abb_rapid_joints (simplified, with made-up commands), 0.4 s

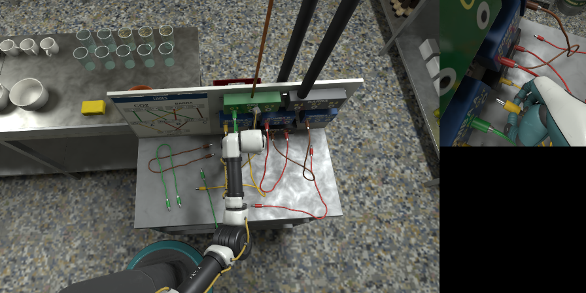R joints 28 43 75 30 -88 102, 518 -566 1014, 49 38 -79, -14 -86 -50, 1, tips 18 36 103, 18 59 108, 7 46 62, -10 43 55, -22 42 51. Torso joints 444. Base. Camera 137 -375 2003, 35 -8 -93, -23 -97 -1
MoveAbsJ [28.4,43.4,75.4,30.2,-87.5,101.6], v10, fine, tool0;
g_MoveTo 1.0;
Set_thumb [18.0,36.3,103.1];
Set_index [18.2,59.0,107.9];
Set_middle [6.6,45.6,62.0];
Set_ring [-9.8,43.0,55.2];
Set_little [-22.2,42.3,50.7];
Set_torso [444.4];
Set_base [0.0,0.0,0.0];

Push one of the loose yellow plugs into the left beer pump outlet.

MoveAbsJ [29.0,42.6,74.7,29.1,-87.0,101.8], v20, fine, tool0;
g_MoveTo 0.0;
Set_thumb [19.4,44.2,101.1];
Set_index [20.7,47.5,101.4];
Set_middle [6.6,45.6,61.0];
Set_ring [-10.4,43.5,54.6];
Set_little [-22.2,42.3,49.7];
Set_base [0.0,-0.1,0.0];
